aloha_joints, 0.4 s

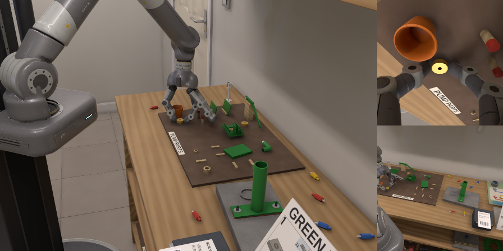R joints -67 40 -6 100 -22 61 44, 324 430 34, 2 -25 -97, 100 10 0, 26, tips 0 -27 176, 30 121 160, 0 22 178, -30 125 157. Torso joints 740. Camera 818 -793 675, -31 83 -46, 94 35 0
[-1.170, 0.700, -0.101, 1.745, -0.379, 1.072, 0.764, 0.17, 0.000, -0.027, 0.176, 0.030, 0.121, 0.160, 0.000, 0.022, 0.178, -0.030, 0.125, 0.157, 0.740]

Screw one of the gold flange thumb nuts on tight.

[-1.172, 0.703, -0.103, 1.745, -0.380, 1.067, 0.769, 0.05, 0.000, -0.021, 0.176, 0.030, 0.123, 0.158, 0.000, 0.015, 0.176, -0.030, 0.122, 0.159, 0.740]
